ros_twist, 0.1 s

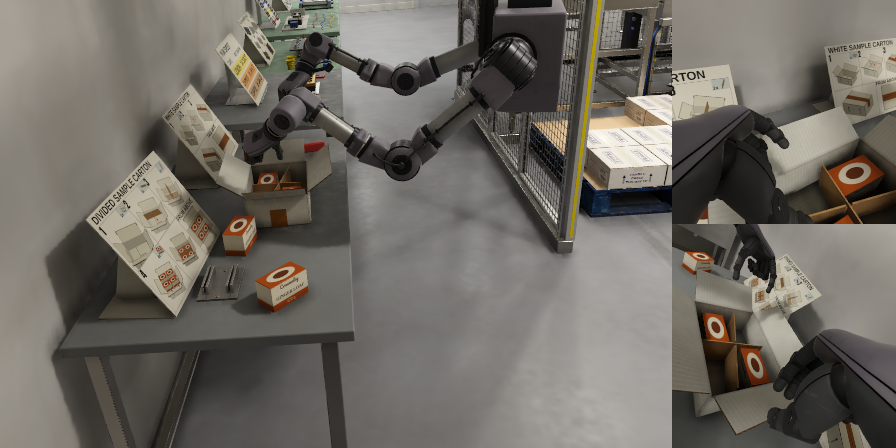R 708 -75 238, 4 11 -99, 48 87 12, 18, tips 15 30 124, 22 63 126, 5 63 125, -11 40 66, -27 38 59. L 697 245 217, 10 -53 -84, -99 -16 -1, 51, tips 15 -1 124, 25 -91 125, 5 -44 74, -11 -40 66, -27 -38 59. Base. Camera 41 1729 814, 26 -85 -46, -96 -26 -7

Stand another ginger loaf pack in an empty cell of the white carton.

right_twist: {linear: {x: 0.000, y: 0.000, z: 0.000}, angular: {x: 0.00, y: 0.00, z: 0.00}}
right_gripper: {position: 0.018}
right_thumb: {thumb_x: 0.000, thumb_y: 0.000, thumb_z: 0.000}
right_index: {index_x: 0.000, index_y: 0.000, index_z: 0.000}
right_middle: {middle_x: 0.000, middle_y: 0.000, middle_z: 0.000}
right_ring: {ring_x: 0.000, ring_y: 0.000, ring_z: 0.000}
right_little: {little_x: 0.000, little_y: 0.000, little_z: 0.000}
left_twist: {linear: {x: -0.104, y: 0.246, z: 0.039}, angular: {x: 0.39, y: -0.01, z: -0.36}}
left_gripper: {position: 0.051}
left_thumb: {thumb_x: 0.000, thumb_y: 0.000, thumb_z: 0.000}
left_index: {index_x: 0.000, index_y: 0.000, index_z: 0.000}
left_middle: {middle_x: 0.000, middle_y: 0.000, middle_z: 0.000}
left_ring: {ring_x: 0.000, ring_y: 0.000, ring_z: 0.000}
left_little: {little_x: 0.000, little_y: 0.000, little_z: 0.000}
cmd_vel: {linear: {x: 0.000, y: 0.000}, angular: {z: 0.00}}
